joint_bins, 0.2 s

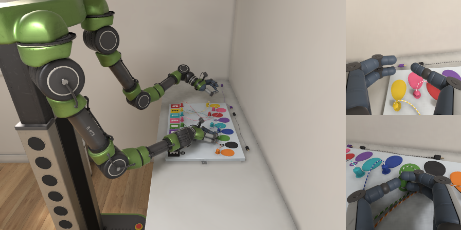R joints -40 10 78 56 -27 42, 596 204 900, 88 33 -34, 36 -93 4, 3, tips 0 -13 128, 12 4 130, -12 11 130. L joints 45 19 87 64 -90 19, 644 526 1009, 93 9 -34, 0 -97 -25, 25, tips 0 22 130, 12 -20 130, -12 -21 130. Torso joints 648. Base. Camera 425 -863 1629, -4 87 -50, 100 3 -3

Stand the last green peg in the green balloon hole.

128 128 127 129 129 126 0 128 128 128 128 128 128 128 128 128 128 128 128 128 128 128 52 128 128 128 128 128 128 128 128 128 128 128 128 128
